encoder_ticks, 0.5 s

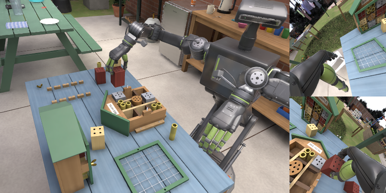R joints 54 87 -34 115 73 -80 38, 436 -427 217, 1 0 -100, 98 -20 1, 51, tips 18 16 125, 21 82 126, 4 82 126, -10 40 66, -21 39 60. L joints 107 45 -84 109 -105 87 -116, 502 161 266, 0 0 -100, -100 0 0, 96, tips 15 12 123, 21 -106 124, 4 -106 125, -13 -107 122, -28 -104 102. Torso joints 360. Base. Camera 1025 323 771, -59 -55 -60, -72 69 8
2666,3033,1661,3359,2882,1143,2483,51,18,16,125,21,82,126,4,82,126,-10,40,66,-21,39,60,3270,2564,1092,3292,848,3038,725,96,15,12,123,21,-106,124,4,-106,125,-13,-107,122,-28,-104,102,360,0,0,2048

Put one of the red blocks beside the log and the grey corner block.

2657,3029,1660,3524,2844,1081,2666,36,18,26,124,21,75,125,4,77,125,-10,40,66,-22,39,59,3270,2564,1092,3292,848,3038,725,96,15,12,123,21,-106,124,4,-106,125,-13,-107,122,-28,-104,102,360,0,0,2048
